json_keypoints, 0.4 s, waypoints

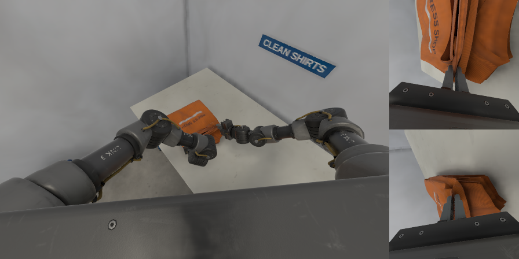R 581 -199 100, 69 37 -62, -55 -29 -79, 5. L 484 -1 101, 72 19 -67, -64 -18 -74, 6. Base. Head -5 58. Camera 119 -6 825, 53 -5 -85, -9 -100 0
{"right": {"points": [498.1, -243.7, 173.9, 588.3, -195.8, 109.6, 574.5, -203.0, 89.8]}, "left": {"points": [397.9, -24.5, 181.3, 475.6, -3.5, 91.4, 492.7, 1.2, 111.1]}, "base": [0.0, 0.0, 0.000], "head": [-0.088, 1.013]}

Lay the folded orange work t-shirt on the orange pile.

{"right": {"points": [492.9, -245.2, 167.3, 583.3, -198.2, 103.0, 572.6, -203.8, 87.1]}, "left": {"points": [395.2, -25.3, 175.9, 473.5, -4.0, 86.7, 489.5, 0.3, 105.2]}}
